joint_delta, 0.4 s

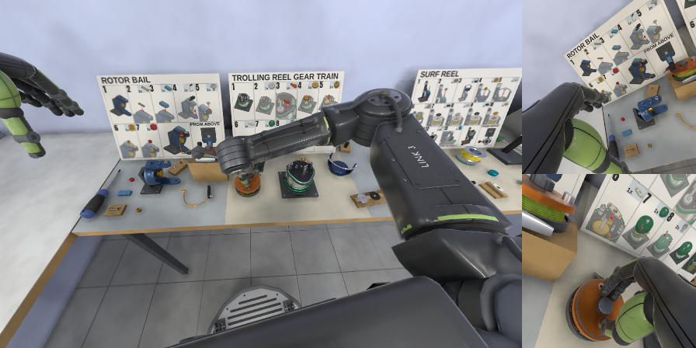R joints 95 19 -104 109 58 -94 119, 470 -52 47, -1 1 -100, 89 -46 -1, 25, tips 8 26 123, 24 65 124, 6 67 125, -10 42 58, -22 41 52. L joints 106 60 -59 115 86 -106 52, 416 262 328, 0 0 -100, -100 0 0, 96, tips 15 12 123, 21 -106 124, 4 -106 125, -13 -107 122, -28 -104 102. Torso joints 331. Base. Camera 98 -15 496, 64 -15 -75, -22 -98 0

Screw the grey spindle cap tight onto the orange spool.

R501500501499502499498513t509494501i499510501m501504501r500499506l501498505 L500499500500500500500500 B500500500
